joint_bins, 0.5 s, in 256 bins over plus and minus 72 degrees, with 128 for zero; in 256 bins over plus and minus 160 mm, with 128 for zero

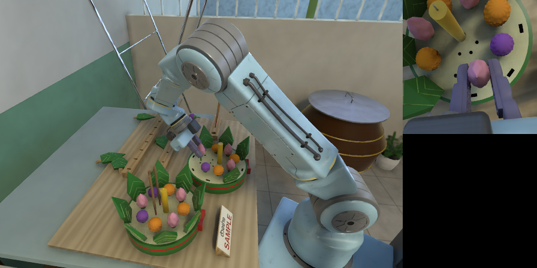R joints -27 42 -39 103 -22 99 119, 444 -28 98, -65 -13 -75, -20 98 1, 20. Torso joints 440. Base. Camera 121 448 547, 47 -68 -56, -82 -57 1

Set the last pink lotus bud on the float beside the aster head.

128 129 129 128 129 127 128 58 128 128 128 128
